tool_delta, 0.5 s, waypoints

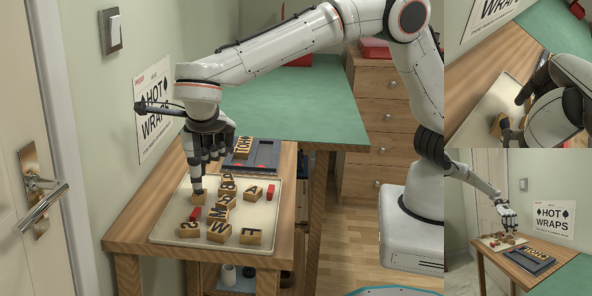R -54 455 898, 0 100 2, 8 -2 100, 30, tips 22 31 177, 21 102 178, 9 61 105, -14 57 94, -30 55 84. Base. Camera 1320, 0 39 92, 100 1 0

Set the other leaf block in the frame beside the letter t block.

R501493503502499504499t499500500i500500500m500500500r500500500l500500500 B500500500
